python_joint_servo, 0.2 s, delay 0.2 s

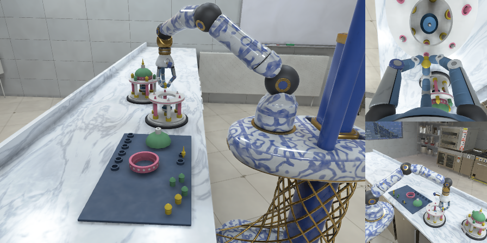R joints 14 50 -46 72 35 73 -49, 497 -355 165, -1 0 -100, 98 -18 -1, 14, tips 0 -14 146, 13 8 146, -13 8 146. Torso joints 580. Base. Camera 389 849 509, 1 -91 -41, -100 -2 2
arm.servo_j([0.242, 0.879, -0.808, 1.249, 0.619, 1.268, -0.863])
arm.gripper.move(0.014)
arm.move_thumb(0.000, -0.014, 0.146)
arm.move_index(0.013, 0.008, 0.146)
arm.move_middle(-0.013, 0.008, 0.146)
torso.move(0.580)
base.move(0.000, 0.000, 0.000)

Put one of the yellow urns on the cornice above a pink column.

arm.servo_j([0.241, 0.880, -0.806, 1.253, 0.619, 1.263, -0.863])
arm.gripper.move(0.001)
arm.move_thumb(0.000, -0.011, 0.145)
arm.move_index(0.008, 0.005, 0.144)
arm.move_middle(-0.008, 0.004, 0.143)
